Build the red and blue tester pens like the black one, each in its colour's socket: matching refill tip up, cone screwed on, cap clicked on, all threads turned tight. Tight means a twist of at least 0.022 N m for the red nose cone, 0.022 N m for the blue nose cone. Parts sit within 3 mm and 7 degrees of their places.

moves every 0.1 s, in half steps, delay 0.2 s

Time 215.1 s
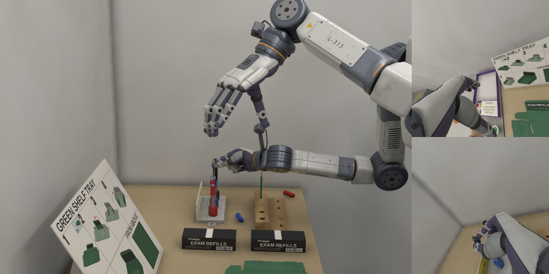C516 R509639668406534506507501600001t515534624i516557626m506544568r490541560l478541555e634634638 L516566508500600500592500540096t515512623i521394624m504394625r487393622l472396602e595549464

R500532500e500502494
R500524500498502501500e499502492
R500516500498506501500e495504485
R499508498500512500500
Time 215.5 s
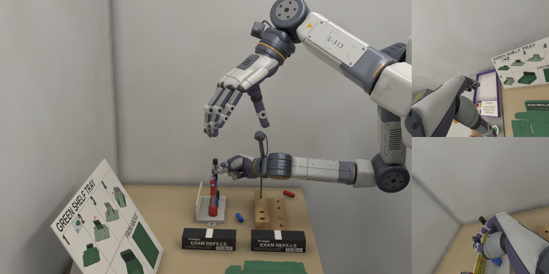C516 R509645668406534506507501600001t515534624i516557626m506544568r490541560l478541555e634634636 L516566508500600500592500540096t515512623i521394624m504394625r487393622l472396602e595549464

R499504496500520500500
R498502494500528500500
R498502494500530500500
R498502494500526500500
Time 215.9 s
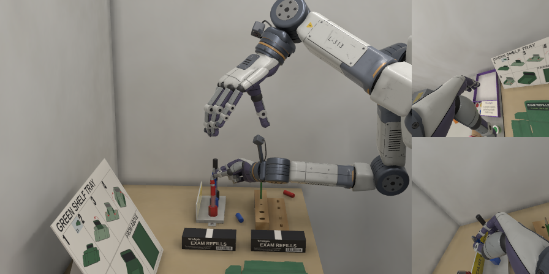C516 R509647669407533512514502599001t515534624i516557626m506544568r490541560l478541555e632636632 L516566508500600500592500540096t515512623i521394624m504394625r487393622l472396602e595549464

R499500496500518500500
hold
hold
hold
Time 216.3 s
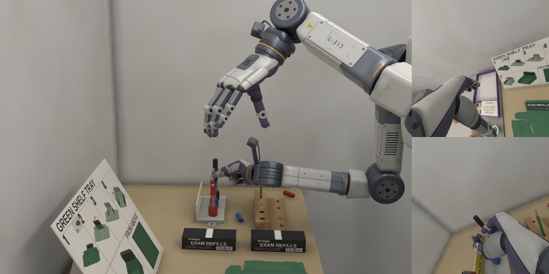C516 R509647668410533527530502595001t516534624i516557626m506544568r490541560l478541555e626638622 L516566507500600500592500540096t515512623i521394624m504394625r487393622l472396602e595549464

hold
hold
Rt500503499i500497499
Rt501500500i500499500
Rt500498500i500502500
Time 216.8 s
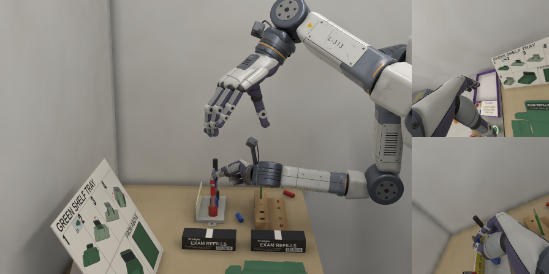C516 R509647668410533529531502595001t516534624i516557626m506544568r490541560l478541555e625638622 L516566508500600500592500540096t515512623i521394624m504394625r487393622l472396602e595549464

Rt500496500i500504500
Rt499491500i499511499m500500502r500500502l500499501
Rt499493500l501499503
Rt500496500i499506500m500500502r500500503l501498503
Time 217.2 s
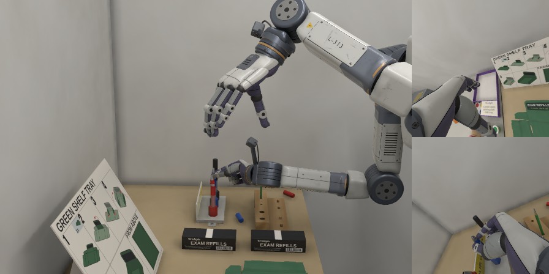C516 R509647668410533529531502595005t516532625i516559626m506544568r490541560l478541555e625638622 L516566508500600500592500540096t515512623i521394624m504394625r487393622l472396602e595549464

Ri499501500m500500502l501499503
Rt500501500m500500502r500500502
Rm500500502r500500502
Ri500499500m500500502l500500501
Rm500500502
